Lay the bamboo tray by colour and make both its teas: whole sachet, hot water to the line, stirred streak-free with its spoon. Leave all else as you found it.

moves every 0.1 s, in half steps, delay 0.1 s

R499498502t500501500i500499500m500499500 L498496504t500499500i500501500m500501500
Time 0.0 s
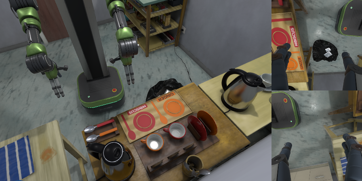C553 R392672394500600500530500404126t500425646i512574647m488574647e366586452 L486667411500600500471500596126t500575645i512426647m488426647e470574470

R498496504489502494500t500509500i500491500m500491500 L504498502496504498500t500491500i500509500m500509500
R497490505475506487500t500512500i500488500m500488500 L509498496494510495500t500488500i500512500m500512500
R496482507461510480500t500511500i500489500m500489500 L521498491485522490500t500489500i500511500m500511500
R495472509456516477500t500510499i500490499m500490499 L531496484479532484500t500489500i500511500m500511500
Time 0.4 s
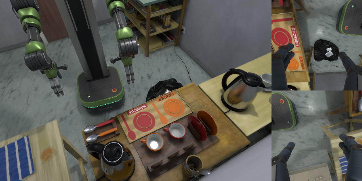C553 R393671394504600493528492404112t500435646i512564647m488564647e365588456 L487667410501600498474502596112t500566646i512436647m488436647e469575470

R495462509457520475500t500511500i500489500m500489500 L543490482474544477500t500489500i500511500m500511500
R498454508458524473500t500511500i500489500m500489500 L552480478470554471500t500489500i500511500m500511500
R497436505462532469500t500512500i500488500m500488500 L557466482471560465500t500489500i500511500m500511500
R497414505466542462500t500511500i500489500m500489500 L557450489474564459500t500489500i500511500m500511500
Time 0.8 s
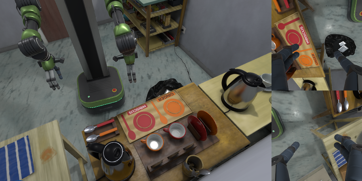C553 R392665394515593467513465407087t500447646i512551647m488551647e356597475 L495665406511598481500519598087t500553646i512449647m488449647e467582478

R495388504474550455500t500511500i500489500m500489500 L554432504479564455500t500489500i500511500m500511500
R494370503481556450500t500511500i500488500m500488500 L552416518483562450500t500489500i500511500m500511500
R490358497491556448500t500512500i500488500m500488500 L548400534488558449500t500489500i500512500m500512500
R488354493499554445500t500512500i500488500m500488500 L546386547495554445500t500488500i500512500m500512500
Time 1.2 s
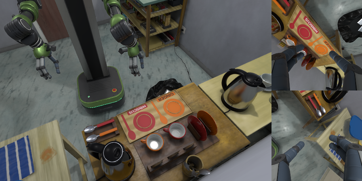C553 R392646394525582448477453415060t500461646i512538647m488538647e350601490 L504654406525590463541525588061t500540646i512461647m488461647e462592492

R485352490504550446500t500512500i500488500m500488500 L540378557500548444500t500488500i500512500m500512500
R483354489506546445500t500506500i500495500m500495500 L535376566504542446500t500488500i500512500m500512500
R483354489508542446500t500511497i500492498m500492498 L529378574507534447500t500490497i500508498m500508498
R481354488510536447500t500504500i500496500m500496500 L525378581508528450500t500496500i500504500m500504500
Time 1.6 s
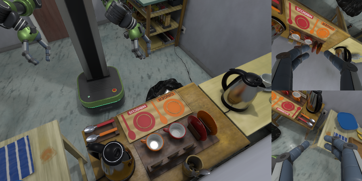C553 R390622392533573441440467427037t500473646i512526647m488526647e348601494 L511634415539580454569508572033t500526646i512475647m488475647e458598509

R483362489511530449500t500509497i500493498m500493498 L521386581510522455500t500491497i500507498m500507498
R485374490512522456500t500519492i500484495m500484495 L517398575509516462500t500482494i500514496m500514496
R489398492510514467500t500504499i500497499m500497499 L513418561508510468500t500496499i500503499m500503499
R490422493508508477500t500510497i500491498m500491498 L510440546506506476500t500507503i500496502m500496502
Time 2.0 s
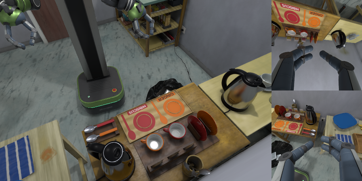C553 R387599390542567439423491437010t500488641i512515644m488515644e347601490 L515615427552571452577486562009t500512642i512485644m488485644e454601523

R494450495504504484500t500489505i500507503m500507503 L507462531t500511504
L502480517502502492500
hold
hold
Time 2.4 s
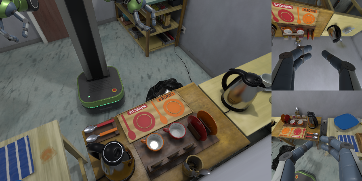C553 R386591389547565440421500439021t500481645i512519646m488519646e346600485 L516609432557567453577478560025t500521645i512479647m488479647e453601528

hold
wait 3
R500498504
hold
L500498504
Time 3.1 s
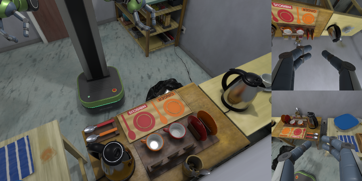C553 R386591389547564439421500439025t500478645i512521646m488521646e346600486 L516608432557567453577477560025t500522645i512479647m488479647e453602528

hold
hold
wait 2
B505501500
B512502501
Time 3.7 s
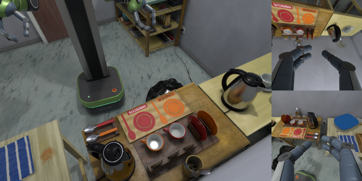C553 R387591389547564439421500439025t500478645i512521646m488521646e346600486 L516608432557567453577477560025t500522645i512479647m488479647e453602529

R500500500 B521503502
B528503502
B536504503
B543506503
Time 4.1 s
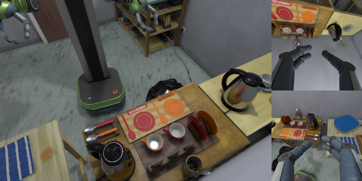C553 R390590383547564439421500439025t500478645i512521646m488521646e350600479 L519608427557567453576477560025t500522645i512479647m488479647e456602522

B549507504
B553507504
L502500501 B556507504
B558508504
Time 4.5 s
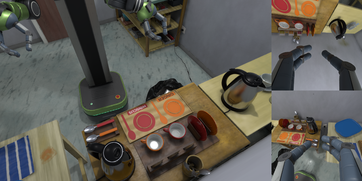C553 R400591365548564440422500438025t500478645i512521646m488521646e358600460 L529608410558567453576477561025t500522645i512479647m488479647e464602505

B559508505
B559508505
B558507505
B556507504
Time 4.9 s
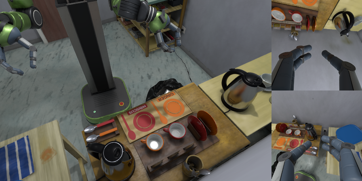C553 R413591342548564441423500437025t500478645i512521646m488521646e370600438 L541608389558567454575477562025t500522645i512479647m488479647e475602483

B553507504
B548507503
B542506503
B535504503
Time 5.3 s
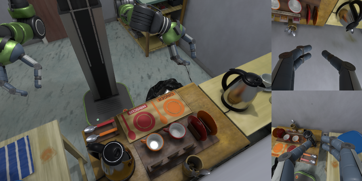C553 R424591322549564441423500436025t500478645i512521646m488521646e380600417 L552609370559567455574477563025t500522645i512479647m488479647e485602464

B529503503
B521503502
B512502501
hold
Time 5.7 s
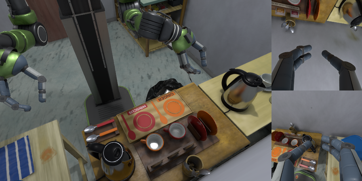C553 R431591311550564442424500435025t500478645i512521646m488521646e386601406 L559609360559567455574477563025t500522645i512479647m488479647e491602454

hold
hold
hold
hold
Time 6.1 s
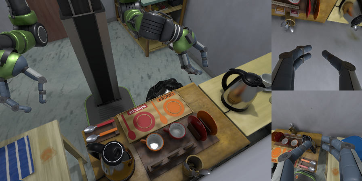C553 R431590311550564442424500435025t500478645i512521646m488521646e387601405 L559608360559567455574477564025t500522645i512479647m488479647e491602453

hold
hold
hold
hold
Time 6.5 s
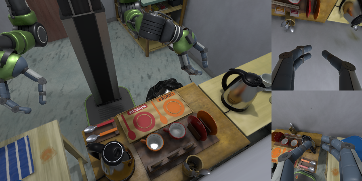C553 R432591310550564442424500435025t500478645i512521646m488521646e387600405 L559609359559567455574477563025t500522645i512479647m488479647e491602452

hold
R498502503 L498502503
R500510500e499510497 L500510500e502510497
R500520500e499520497 L500520500e502522497
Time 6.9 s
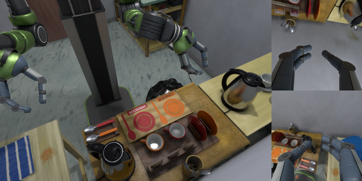C553 R432591310550564442424500435025t500478645i512521646m488521646e387600405 L559608360559567455574477564025t500522645i512479647m488479647e491602452

R502532501e500534496 L500532500e502534497
R501540503e501544498 L501542503e501544498
R501550503e500550500 L501552503e500550500
R498560503e500554504 L500560504e499554502
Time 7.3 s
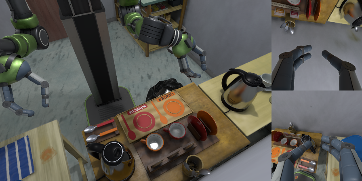C553 R432596310550564442424500435025t500478645i512521646m488521646e387605405 L559613359559567455574477564025t500522645i512479647m488479647e491606452

R498562503e500554504 L499562502e500554500
R499562502e500554504 L499560502e500554500
R499556502e500554500 L499556502e500554500
R499554502e501554498 L499554502e500554500
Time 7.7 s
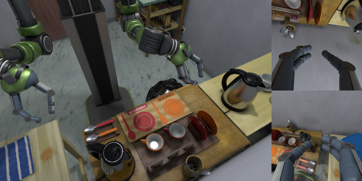C553 R432606310550564442424500435025t500478645i512521646m488521646e387614406 L559624359559567455574477564025t500522645i512479647m488479647e491615453

R501550503e499554497 L499550502e501554498
R501550503e501554498 L499550502e501554498
R501548503e499554497 L501550503e501554498
R499552502e501554498 L501552503e501554498
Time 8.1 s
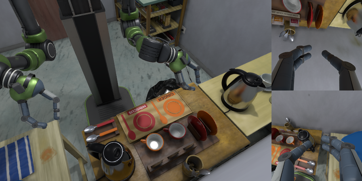C553 R432615310550564442424500435025t500478645i512521646m488521646e387623406 L559633359559567455574477564025t500522645i512479647m488479647e491624453

R499550502e499554497 L501552503e501554498
R499554502e500554500 L499554502e501554498
R499552502e501554498 L499552502e501554498
R499554502e500554500 L499552502e501554498
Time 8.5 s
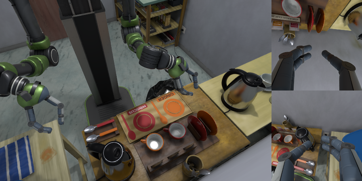C553 R432624310550564442424500435025t500478645i512521646m488521646e387632405 L559642359559567455574477564025t500522645i512479647m488479647e491633453

R499550502e501554498 L499550502e501554498
R501552503e501554498 L499552502e501554498
R501552503e501554498 L499552502e501554498
R501552503e501554498 L501552503e501554498
